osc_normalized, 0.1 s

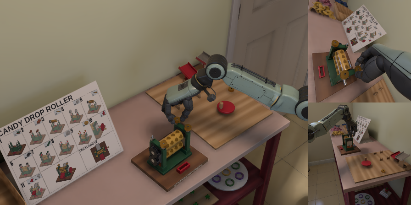R 596 315 171, 0 0 -100, 80 60 0, 14, tips 16 38 148, 32 72 150, 8 72 149, -14 52 67. Base. Camera -198 1321 1358, 51 -56 -66, -74 -67 0

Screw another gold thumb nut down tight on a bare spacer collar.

[0.001, -0.002, 0.000, 0.002, 0.000, -0.068, 1.00, 0.000, 0.000, 0.000, 0.000, 0.000, 0.000, 0.000, 0.000, 0.000, 0.000, 0.000, 0.000, 0.000, 0.000, 0.000]
